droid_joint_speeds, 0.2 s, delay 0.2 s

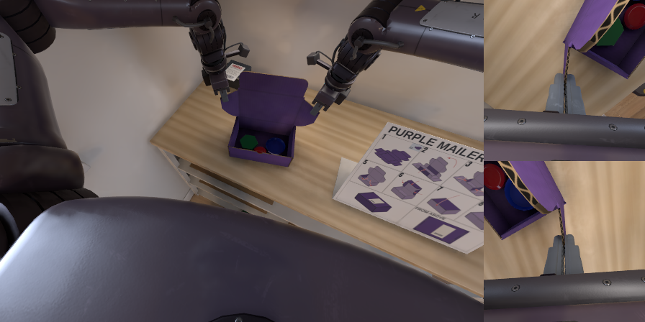R joints 112 23 -118 81 -65 20 -100, 587 -108 195, 11 10 -99, 94 -35 7, 2. L joints 114 38 -119 90 -67 16 -101, 569 201 194, 13 -9 -99, -89 -45 -7, 2. Torso joints 738. Base. Camera 119 18 630, 45 12 -88, 26 -97 0

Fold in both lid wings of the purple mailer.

[-0.13, -0.04, 0.29, 0.19, -0.25, -0.33, 1.76, 1.00, -0.12, -0.05, 0.25, 0.24, -0.19, -0.32, 1.81, 1.00, -0.006, 0.000, 0.000, 0.00]
